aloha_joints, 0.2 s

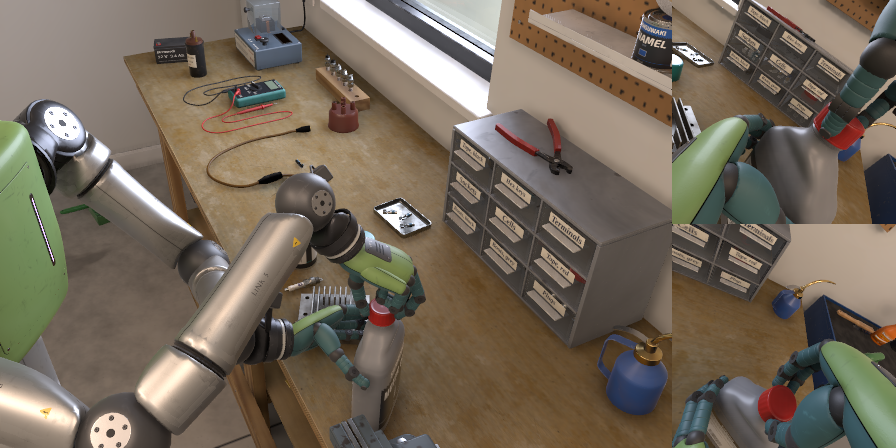R joints 81 10 -63 81 47 -90 49, 635 35 226, -1 1 -100, 98 19 0, 31, tips 13 22 124, 24 67 125, 6 68 124, -10 43 55, -22 42 50. L joints 40 6 -56 98 -36 -98 145, 629 33 135, 91 -20 -37, -22 -98 0, 96, tips 13 13 122, 21 -112 119, 5 -111 123, -11 -110 121, -28 -106 101. Camera 682 -644 887, -13 79 -60, 99 16 -1
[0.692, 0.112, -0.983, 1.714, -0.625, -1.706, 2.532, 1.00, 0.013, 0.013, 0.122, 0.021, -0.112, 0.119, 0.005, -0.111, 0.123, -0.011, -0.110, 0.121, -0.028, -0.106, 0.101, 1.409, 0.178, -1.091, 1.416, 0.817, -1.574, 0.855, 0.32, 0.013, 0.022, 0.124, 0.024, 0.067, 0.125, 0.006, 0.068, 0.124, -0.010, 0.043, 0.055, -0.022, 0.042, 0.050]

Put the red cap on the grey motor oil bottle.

[0.691, 0.112, -0.981, 1.710, -0.625, -1.706, 2.534, 0.99, 0.010, -0.008, 0.125, 0.020, -0.106, 0.121, 0.006, -0.098, 0.125, -0.011, -0.099, 0.124, -0.028, -0.107, 0.101, 1.478, 0.075, -1.197, 1.321, 0.725, -1.786, 1.307, 0.16, 0.017, 0.054, 0.113, 0.021, 0.054, 0.120, 0.006, 0.055, 0.120, -0.011, 0.042, 0.056, -0.022, 0.042, 0.050]
